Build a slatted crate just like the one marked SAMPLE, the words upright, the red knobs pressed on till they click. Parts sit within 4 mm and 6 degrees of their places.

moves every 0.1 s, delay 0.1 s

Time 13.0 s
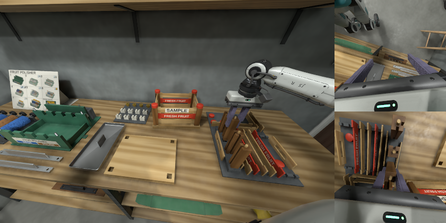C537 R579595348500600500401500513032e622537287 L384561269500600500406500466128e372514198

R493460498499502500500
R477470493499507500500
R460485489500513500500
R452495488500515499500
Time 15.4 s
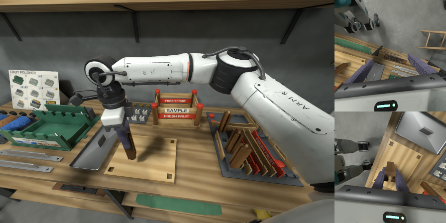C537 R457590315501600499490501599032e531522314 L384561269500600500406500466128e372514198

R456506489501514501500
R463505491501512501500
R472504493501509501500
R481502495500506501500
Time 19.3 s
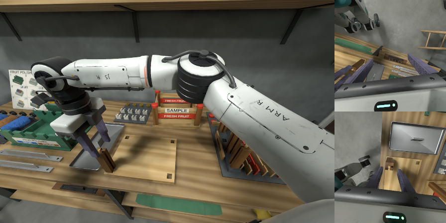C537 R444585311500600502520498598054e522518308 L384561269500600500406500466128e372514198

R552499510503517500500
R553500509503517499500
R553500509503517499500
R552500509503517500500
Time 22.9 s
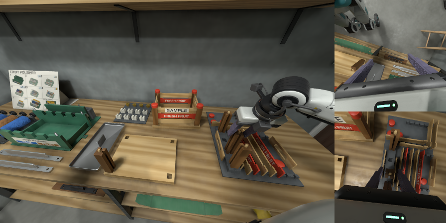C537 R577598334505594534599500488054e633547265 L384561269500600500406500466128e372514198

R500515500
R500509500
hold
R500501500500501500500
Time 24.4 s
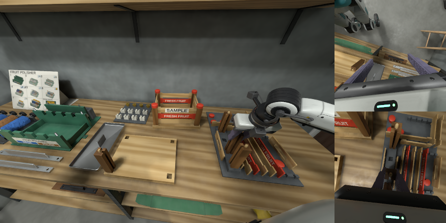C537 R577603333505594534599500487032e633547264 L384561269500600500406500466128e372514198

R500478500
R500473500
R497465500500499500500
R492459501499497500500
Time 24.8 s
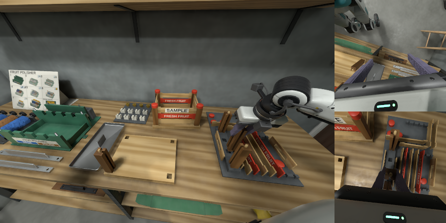C537 R577592333504594534599500487032e632545266 L384561269500600500406500466128e372514198

R475470503498492499500
R457485505497487498500
R449496507497484498500
R447500508497482500500e475468535
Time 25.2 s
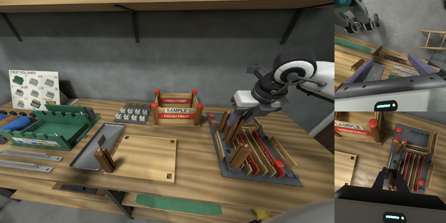C537 R563581335502595531600497502032e625533281 L384561269500600500406500466128e372514198

R448502508497482500500
R448502508498482500500
R447503508498482501500
R447502509498483501500
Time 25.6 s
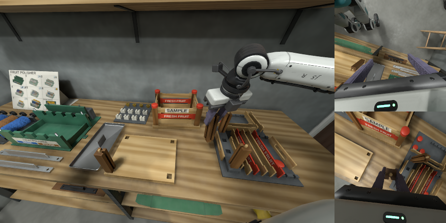C537 R540582338495596526596497529032e612522296 L384561269500600500406500466128e372514198

R447501509498483501500
R447501509499482501500e464488523
R448502509499482502500e464491520
R448503509500482502500
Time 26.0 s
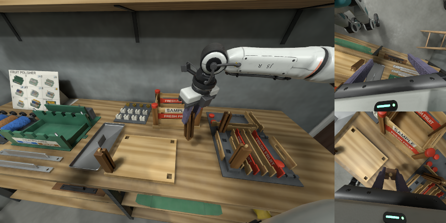C537 R517582342488597521584499554032e594516307 L384561269500600500406500466128e372514198

R448504510500482502500
R448505510500482502500
R447506510501482502500
R447507510501482503500
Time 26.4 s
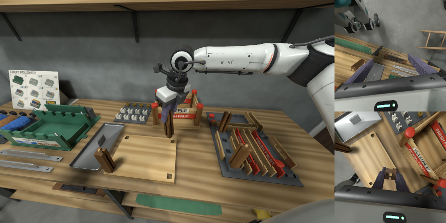C537 R493584346482597515566501575032e575517315 L384561269500600500406500466128e372514198

R448508510501483503500
R449508510502483503500
R448507510502482503500e455511504
R448507510502483503500e454510500
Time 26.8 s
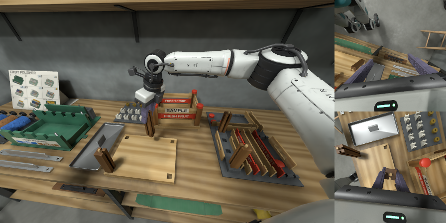C537 R470588349475596510544502590032e555522319 L384561269500600500406500466128e372514198

R450506511503484504500
R454506510503485504500
R462506509503487503500
R470505507503490503500
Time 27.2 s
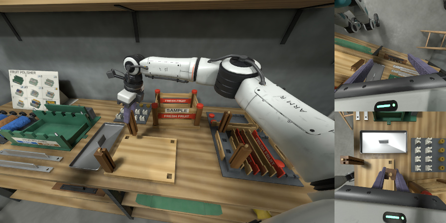C537 R448591353469595505521502598032e535528316 L384561269500600500406500466128e372514198

R480502506502493502500
R489501505501496501500
R495500503
hold
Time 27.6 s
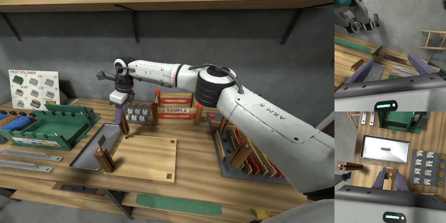C537 R440592354466594503511500599032e528531314 L384561269500600500406500466128e372514198

R500500501501500500500
hold
hold
R500505501
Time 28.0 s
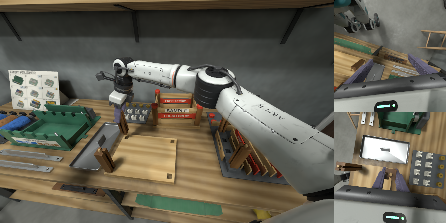C537 R440592355466594504511499599032e528531314 L384561269500600500406500466128e372514198

R500511501
R500515501
R500514501
R500512501
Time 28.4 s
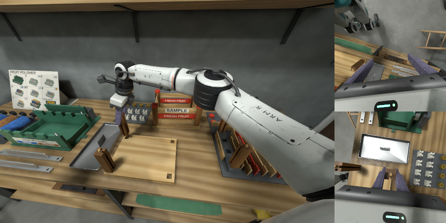C537 R440597355466594504511500599032e528534314 L384561269500600500406500466128e372514198

R500510500
R500510500
R500510500
R500510501
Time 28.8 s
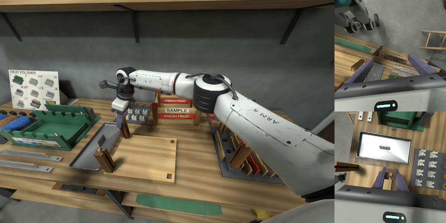C537 R440602355466594504511500599032e528536315 L384561269500600500406500466128e372514198

R500508501
hold
hold
hold
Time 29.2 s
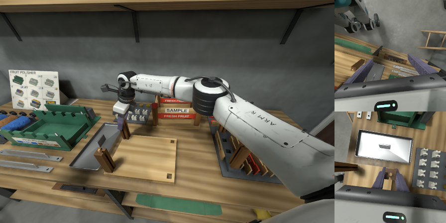C537 R440604355466594504511500599032e528537315 L384561269500600500406500466128e372514198

R500500501501500500522
hold
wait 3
R500500500500500500500
hold
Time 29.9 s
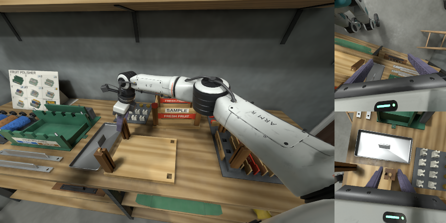C537 R440604355466594505511499599054e528537315 L384561269500600500406500466128e372514198

hold
hold
hold
R500500499
hold
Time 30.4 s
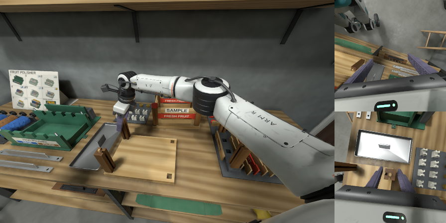C537 R440604355466594504511500599054e528537315 L384561269500600500406500466128e372514198

hold
R500492500
R500483500
R500476500
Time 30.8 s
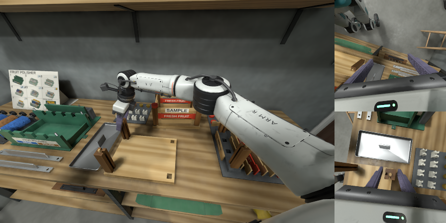C537 R440601355466594504511499599054e528535315 L384561269500600500406500466128e372514198

R502471499
R508465497
R518463495500500499500
R533476490499500497500
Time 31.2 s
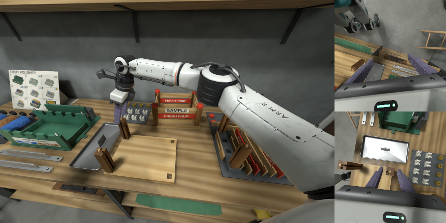C537 R444586354467594505511499599054e533527315 L384561269500600500406500466128e372514198

R545492486499500496500
R550500485499500496500
R551501485499500496500
R551501484498500496500
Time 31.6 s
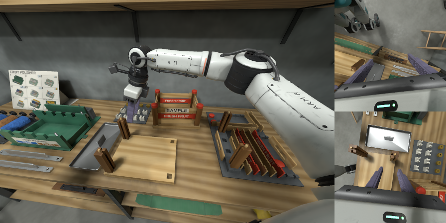C537 R465584348472596505512499599054e555523319 L384561269500600500406500466128e372514198

R551501484498500496500e545493497
R551502484498500496500
R551501484498500495500
R551501485499500495500
